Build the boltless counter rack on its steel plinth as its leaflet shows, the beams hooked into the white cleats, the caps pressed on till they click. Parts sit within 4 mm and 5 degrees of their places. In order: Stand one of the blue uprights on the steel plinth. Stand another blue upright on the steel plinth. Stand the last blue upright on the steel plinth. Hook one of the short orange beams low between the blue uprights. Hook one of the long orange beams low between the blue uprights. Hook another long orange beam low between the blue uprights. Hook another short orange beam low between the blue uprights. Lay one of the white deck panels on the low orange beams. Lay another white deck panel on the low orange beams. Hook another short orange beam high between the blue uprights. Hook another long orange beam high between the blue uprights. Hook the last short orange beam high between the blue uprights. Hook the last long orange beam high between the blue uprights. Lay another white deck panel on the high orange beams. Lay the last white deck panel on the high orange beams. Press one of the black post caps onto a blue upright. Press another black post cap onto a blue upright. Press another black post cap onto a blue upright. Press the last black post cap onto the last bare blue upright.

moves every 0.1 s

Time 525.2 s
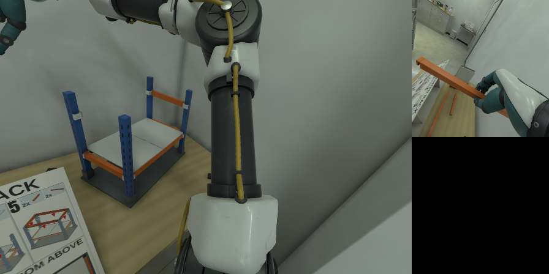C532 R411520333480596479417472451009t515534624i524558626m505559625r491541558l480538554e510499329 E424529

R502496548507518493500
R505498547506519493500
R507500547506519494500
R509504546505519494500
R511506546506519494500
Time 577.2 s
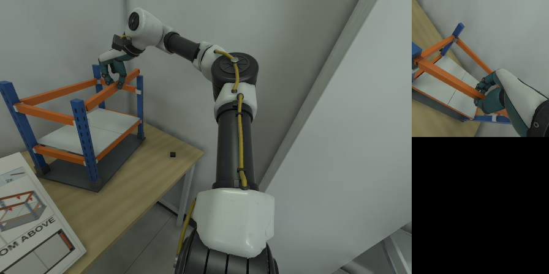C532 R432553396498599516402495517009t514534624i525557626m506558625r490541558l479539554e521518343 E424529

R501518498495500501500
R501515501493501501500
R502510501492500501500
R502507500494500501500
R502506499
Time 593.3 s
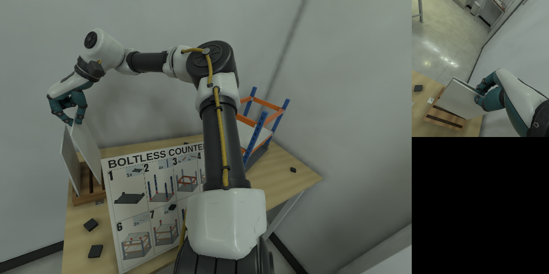C532 R418571359504600502410504457000t515539624i523553625m506554626r490541561l480536557e509515341 E424529

hold
R503495501503497500500
R505493503506492500500
R508489505508487499500
R509488506509485499500
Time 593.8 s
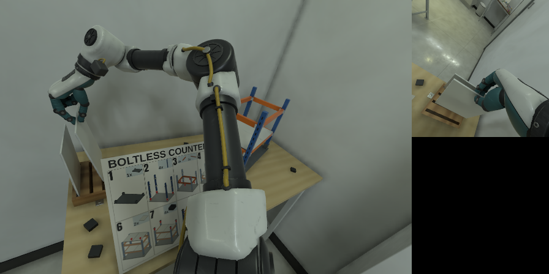C532 R419569361504600508414507449000t515539624i523553625m506554626r490541561l480536557e509515340 E424529

R510487507510483498500
R511486507511482498500
R511485507510481498500
R511483507510481498500
R511483506509481497500
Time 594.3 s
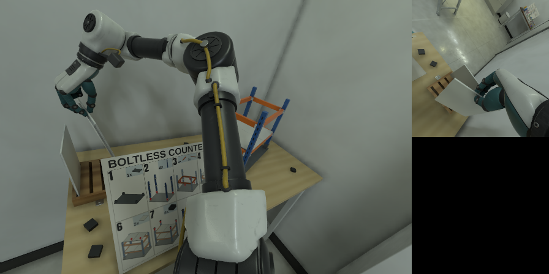C532 R424563365501597525433519428000t515538624i523553625m506554626r490541561l480536557e507512339 E424529

R511482506509481497500
R511483505509481497500
R510482505509481497500
R510481504508480497500
R511480504507480497500
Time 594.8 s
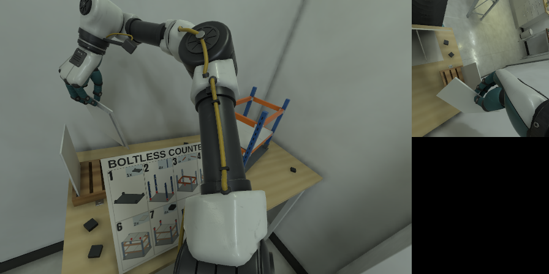C532 R428555369495592538460533415000t516538624i523553625m506554626r490541561l480536557e505508336 E424529

R511480503507480497500
R511479503506480497500
R511479502506480497500
R510478501506480497500
R509477501506480498500
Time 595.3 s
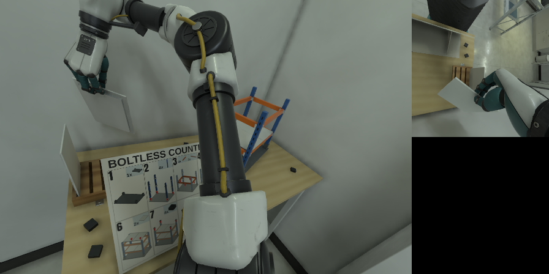C532 R433546372485589544492543410001t516538624i523553625m506554626r490541561l480536557e503505333 E424529

R508477501505480499500
R507477501504480500500
R506477501504479502500
R505477501505480503500
R504477501505480504500
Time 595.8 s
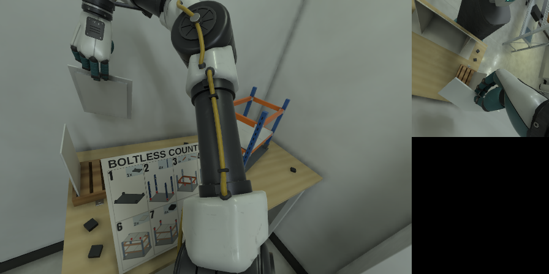C532 R435536373469585542521550416001t516538624i523553625m506554626r490541561l480536557e503503331 E424529

R503476501505480506500
R502477501505480507500
R502477501505481508500
R502477501505481508500
R502477501506482508500
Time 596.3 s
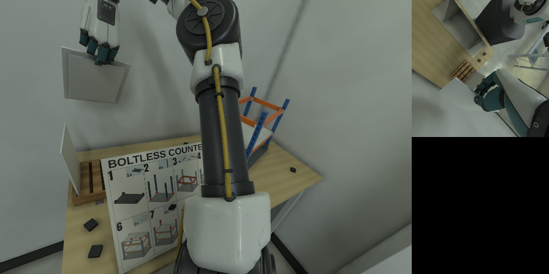C532 R435526374447577535541559430001t516538624i523553625m506555626r490541561l480536557e505501330 E424529

R502477500506482507500
R503477500507481508500
R503477499507481508500
R504477500507481508500
R504477499507482507500
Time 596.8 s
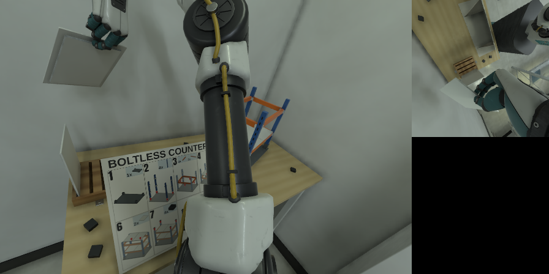C532 R435515374429567522551571452001t516538624i523553625m506555626r490541561l480536557e507499329 E424529

R504478498507483507500
R504480497507484507500
R505483497506488506500
R504488498504492504500
R503493498502495502500
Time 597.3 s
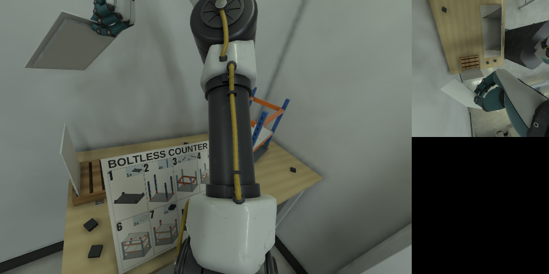C532 R436507374419558511553580472002t516537624i523553625m506555626r490541561l480536557e509498328 E424529

R501496499
R501497498501499501500
hold
hold
hold
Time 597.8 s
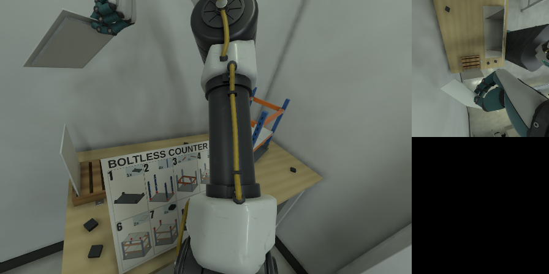C532 R436506374418557509553581474002t516537624i523553625m506555626r490541561l480536557e509498328 E424529

hold
hold
R502493498e497498502
R503486498e498492501
R504477497e499483500
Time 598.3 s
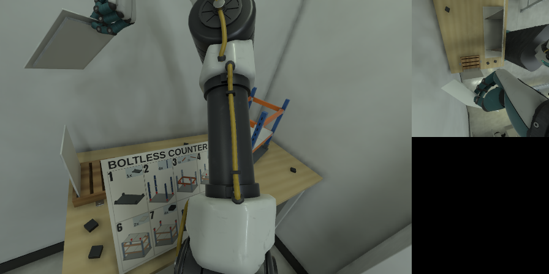C532 R436506374418557509553580474002t516537624i523553625m506555626r490541561l480536557e508498328 E424529

R504471497e497479500
R503468497500500501500e493478500
R501470498e492480500
R500474499e494480501
R500476499501500501500e497480501
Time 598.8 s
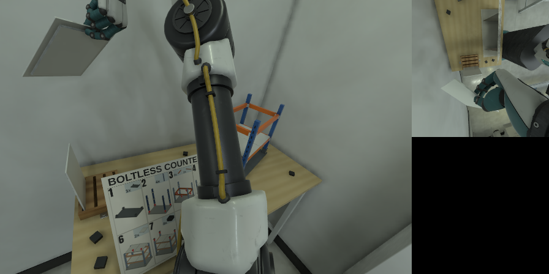C531 R429505375418557509553581474002t516537624i523553625m506555626r490541561l480536557e499500329 E424529

R501478499e498481501
R501479498e498483501
R501480498e497484501
R500479498e494485501
R500479498e495485502
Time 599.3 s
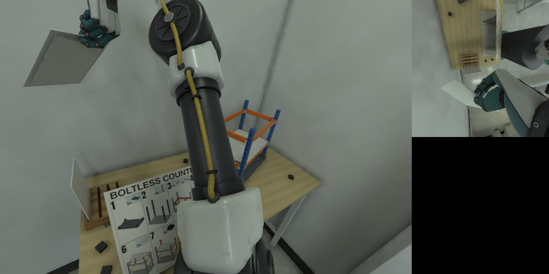C531 R424506376418556509553581474002t516537624i523553625m506555626r490541561l480536557e493502329 E424529

R500480498e495485502
R501480498e496485502
R501481498500500500500e494486502
R500482498e496485502
R499486498e504481502
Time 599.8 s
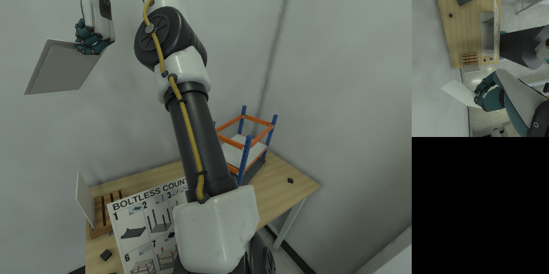C530 R419508377418557509553580474002t516537624i523553625m506555626r490541561l480536557e487504330 E424529

Re508485502
R501497498
hold
hold
hold
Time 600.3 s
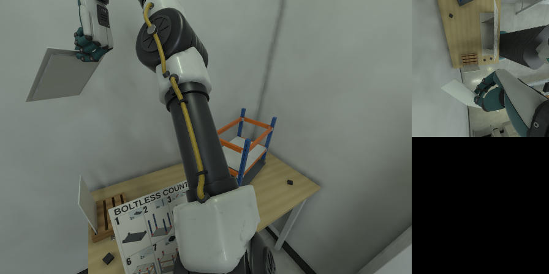C530 R417510378418557509553580474002t516537624i523553625m506555626r490541561l480536557e487504330 E424529

hold
B499499499
B496497494
B492492487
B487488479
